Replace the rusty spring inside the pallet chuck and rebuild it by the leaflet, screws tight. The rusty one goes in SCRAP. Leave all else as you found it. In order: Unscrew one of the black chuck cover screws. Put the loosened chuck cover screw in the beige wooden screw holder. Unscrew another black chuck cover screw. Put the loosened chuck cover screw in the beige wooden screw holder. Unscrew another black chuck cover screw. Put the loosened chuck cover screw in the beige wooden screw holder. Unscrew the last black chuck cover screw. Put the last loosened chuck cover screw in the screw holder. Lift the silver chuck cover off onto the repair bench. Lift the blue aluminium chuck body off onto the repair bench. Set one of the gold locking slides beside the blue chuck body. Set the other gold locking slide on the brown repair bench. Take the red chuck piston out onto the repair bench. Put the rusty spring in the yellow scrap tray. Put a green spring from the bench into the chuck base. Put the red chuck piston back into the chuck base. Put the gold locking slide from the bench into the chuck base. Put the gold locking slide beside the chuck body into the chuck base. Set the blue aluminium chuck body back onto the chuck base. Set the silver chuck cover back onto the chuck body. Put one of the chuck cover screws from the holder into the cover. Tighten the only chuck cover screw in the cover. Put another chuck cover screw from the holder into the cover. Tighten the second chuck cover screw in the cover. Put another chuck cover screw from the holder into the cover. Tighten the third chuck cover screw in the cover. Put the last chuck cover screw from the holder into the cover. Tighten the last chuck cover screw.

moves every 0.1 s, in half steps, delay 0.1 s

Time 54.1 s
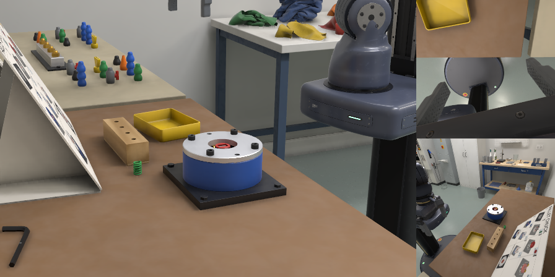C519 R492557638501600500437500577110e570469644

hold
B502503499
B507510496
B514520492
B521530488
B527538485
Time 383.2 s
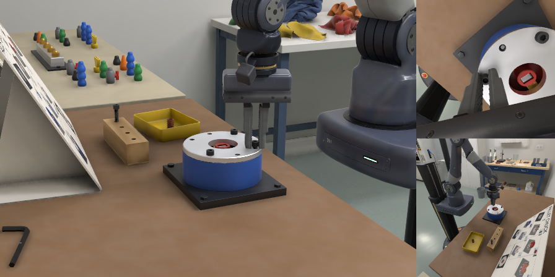C519 R522597524501600501400501509012e564473557

R502502501500612500500
R502502501500612500500
R502502501500610500500
R502502501500612500500
R502502501500610500500
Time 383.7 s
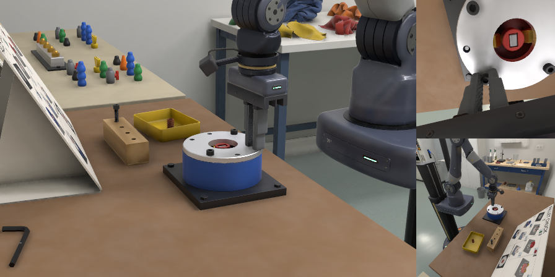C519 R522597524501600501458500591012e564473557

R502502501500610500500
R502500501500610500500
R502500501500612500500
R502500501500610500500
R502500501500612500500
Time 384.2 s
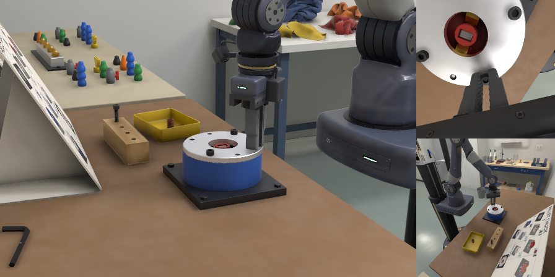C519 R522597524501600501558499582012e564473557

R502500501500608500500
R502500501500608500500
R502500501500610500500
R502500501500612500500
R502500501500612500500
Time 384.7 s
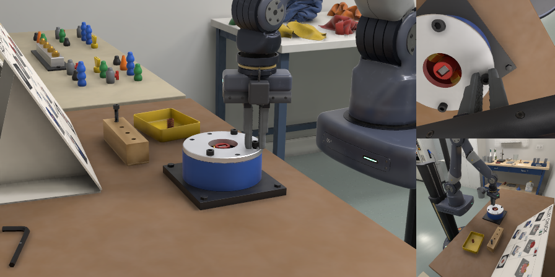C519 R522597524501600501600499491012e564473557

R502500501500594500510
R502500501500518500508
R502500501500434500500
R501500503500398500500
R501498503500392500500
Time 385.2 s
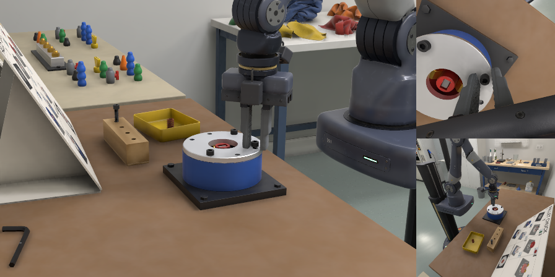C519 R523597524501600501597499477020e564473557

R499498502500390500500
R499498502500390500500
R499500502500390500500
R502500501501392498500
R502500501501390498500
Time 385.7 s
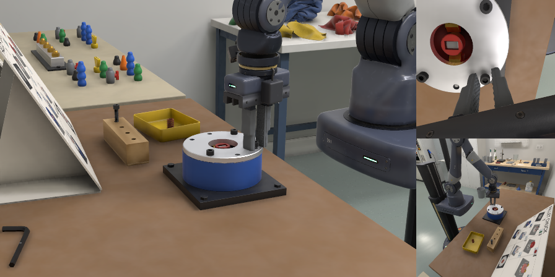C519 R523597524501600501569499573020e565473557

R499498502500392500500
R499498502500392500500
R499500502500392500500
R500500500500390500500
R501500503501390498500
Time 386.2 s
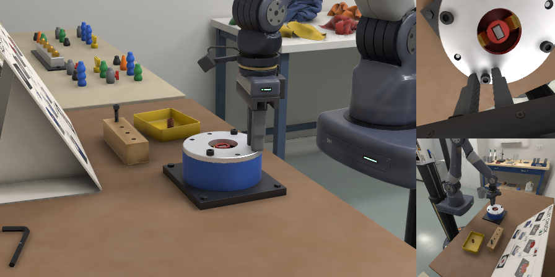C519 R523597524500600501472499596020e564473557

R501498503501392498500
R499498502498392499500
R500500500498394499500
R500500500500392500500
R500500500500390500500
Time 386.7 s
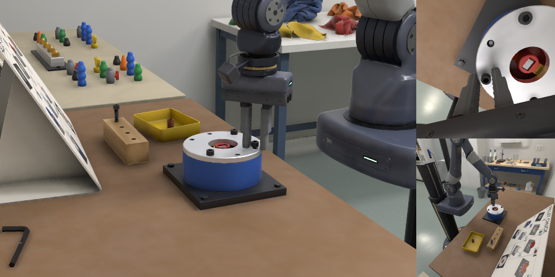C519 R523597524501600501403501525020e564473557

R501498503500390500500
R501498503500392500500
R499500502500390500500
R499500502500392500500
R499500502500392500500
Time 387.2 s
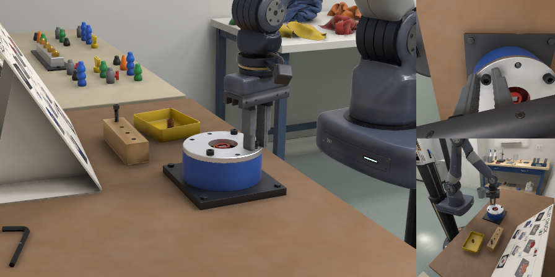C519 R523597524501600501430501428020e564473557

R502498501500390500500
R502498501500392500500
R499500502500392500500
R499500502498398499500
R499500502498438499500
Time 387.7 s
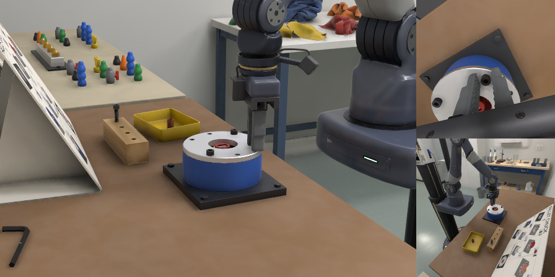C519 R523597524501600501527501404020e564473557

R501498503500480500500
hold
R500500500500500500481
R500500500
hold
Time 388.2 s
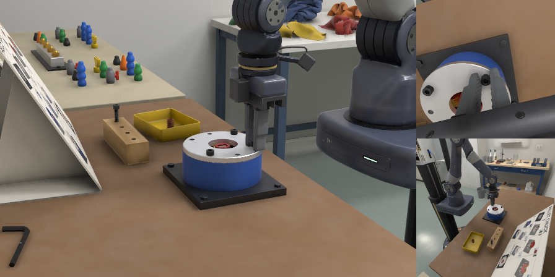C519 R523597524501600501544501410013e564473557

hold
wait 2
R502498501500546500500
R502498501500594500500
R502498501500608500500
R501498503500608500500
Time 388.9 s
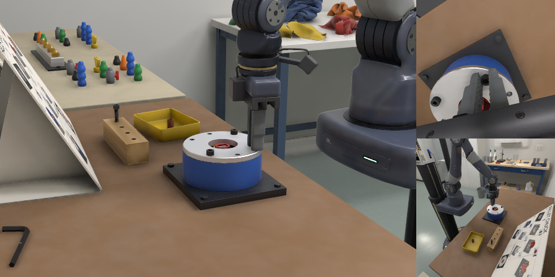C519 R523597524501600501510501400012e564473557

R501498503500610500500
R501498503500610500500
R501498503500608500500
R501498503500610500500
R501498503502610501500
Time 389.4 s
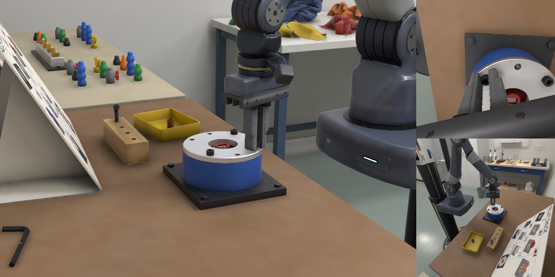C519 R523597524501600501419501441012e564473557

R501498503502608501500
R501498503500610500500
R503498503500608500500
R503498503500608500500
R503498503500610500500
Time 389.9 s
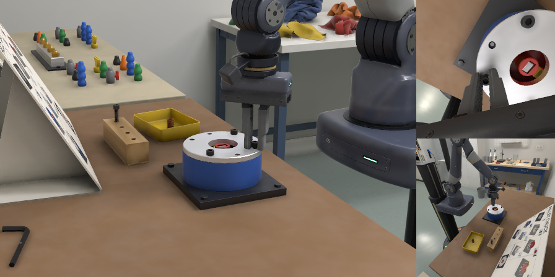C519 R522597524501600501408500540012e564473557

R503498503500608500500
R503498503500610500500
R503498503500608500500
R504498501500608500500
R504498501500610500500
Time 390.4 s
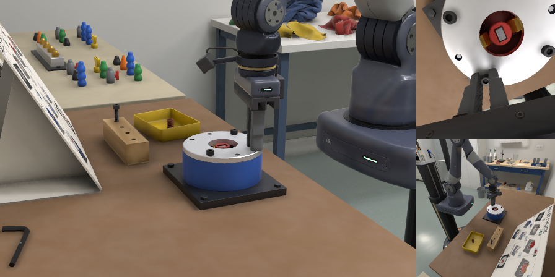C519 R522597524501600501488499599012e564473557

R504498501500612500500
R504498501500610500500
R504498501500610500500
R504498501500610500500
R504498501500608500500
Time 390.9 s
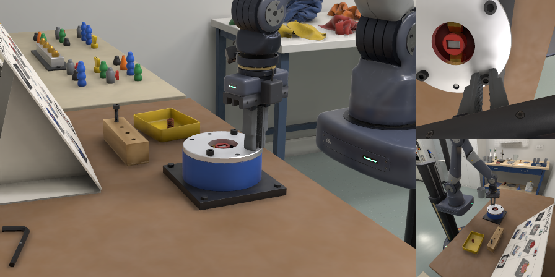C519 R522597524501600501573499568012e564473557

R502498501500608500500
R502498501500610500500
R502498501500608500500
R502498501500592500510
R502498501500518500507
